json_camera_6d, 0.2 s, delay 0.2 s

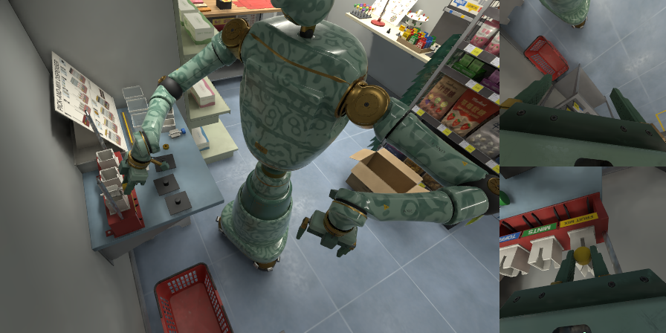R -424 71 842, -54 69 48, 45 72 -53, 28. L 199 220 699, -11 63 77, 91 37 -17, 110. Base. Camera 1680, 10 -63 -77
{"right": {"position": [-0.424, 0.071, 0.842], "rotation": [0.714, 0.066, 0.697, 0.452, 0.718, -0.530], "gripper": 0.028}, "left": {"position": [0.199, 0.220, 0.699], "rotation": [0.389, -0.687, 0.614, 0.915, 0.368, -0.169], "gripper": 0.110}, "base": [0.000, 0.000, 0.000]}

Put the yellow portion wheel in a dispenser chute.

{"right": {"position": [-0.428, 0.096, 0.872], "rotation": [0.712, 0.067, 0.699, 0.453, 0.716, -0.530], "gripper": 0.000}, "left": {"position": [0.199, 0.220, 0.699], "rotation": [0.389, -0.686, 0.614, 0.915, 0.368, -0.169], "gripper": 0.110}, "base": [0.000, 0.000, 0.000]}
